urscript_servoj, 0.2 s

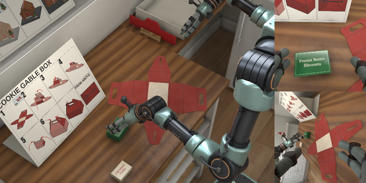R joints 23 11 74 70 -88 79, 570 -124 1066, 14 85 -50, 27 -52 -81, 69, tips 0 -44 146, 12 42 146, -12 42 146. L joints -12 19 104 11 -53 103, 507 342 956, 64 6 -77, 9 -100 0, 116, tips 0 67 145, 12 -66 146, -12 -66 147. Torso joints 906. Base. Camera -205 1026 2280, 44 -48 -76, -74 -67 0
servoj([0.3968, 0.1991, 1.2865, 1.2197, -1.5402, 1.3701]) # right
rq_move(115) # right
set_thumb([0.000, -0.044, 0.146]) # right
set_index([0.012, 0.042, 0.146]) # right
set_middle([-0.012, 0.042, 0.146]) # right
servoj([-0.2012, 0.3373, 1.8220, 0.1865, -0.9194, 1.7903]) # left
rq_move(20) # left
set_thumb([0.000, 0.067, 0.145]) # left
set_index([0.012, -0.066, 0.146]) # left
set_middle([-0.012, -0.066, 0.147]) # left
set_torso([0.906])
set_base([0.000, 0.000, 0.0000])

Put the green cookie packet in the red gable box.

rq_move(114) # right
set_index([0.012, 0.043, 0.146]) # right
set_middle([-0.012, 0.043, 0.146]) # right
servoj([-0.1853, 0.3170, 1.8160, 0.0689, -0.9577, 1.9489]) # left
rq_move(19) # left
set_index([0.012, -0.065, 0.147]) # left
set_base([0.000, 0.000, 0.0001])
